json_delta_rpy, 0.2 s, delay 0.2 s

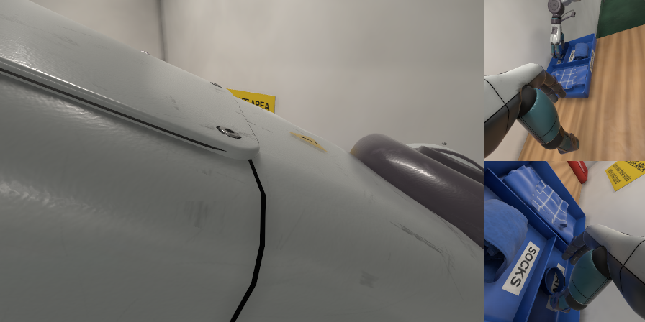R 850 -148 62, 34 -1 -94, 10 100 3, 76, tips 22 10 153, 30 106 155, 6 106 155. L 579 309 231, 0 0 -100, -57 82 0, 86, tips 21 -4 153, 30 -111 155, 6 -111 155. Base. Camera 275 -446 477, 55 76 -36, 81 -58 1

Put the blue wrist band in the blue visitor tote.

{"right": {"position": {"x": -9.6, "y": 0.3, "z": 25.3}}}
